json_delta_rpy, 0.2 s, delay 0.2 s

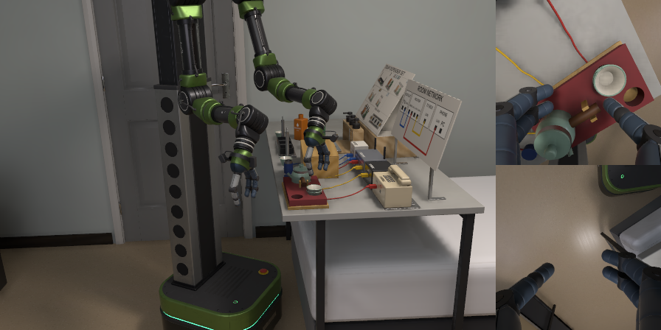R 395 -448 110, 0 1 -100, 4 100 1, 59, tips 0 -39 145, 12 37 146, -12 37 147. L 501 -101 105, 8 -4 -100, -18 -98 3, 61, tips 0 40 145, 12 -39 147, -12 -38 147. Base. Camera 1064 -1633 654, -46 83 -31, 88 47 -4

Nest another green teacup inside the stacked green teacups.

{"left": {"position": {"x": -14.6, "y": 55.6, "z": 12.3}, "rotation": {"roll": 0.7, "pitch": -3.8, "yaw": -1.6}}}
